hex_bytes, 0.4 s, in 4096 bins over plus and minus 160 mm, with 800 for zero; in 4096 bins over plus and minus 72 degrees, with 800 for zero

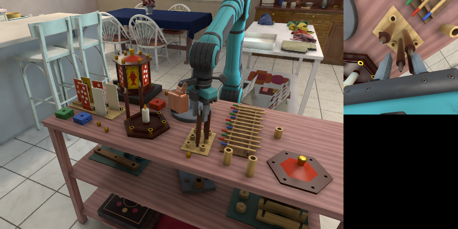R 103 447 741, 0 100 0, 60 0 -80, 40. Camera 1336, 0 51 86, 100 0 0

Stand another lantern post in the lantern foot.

8087FE835800800800A2B
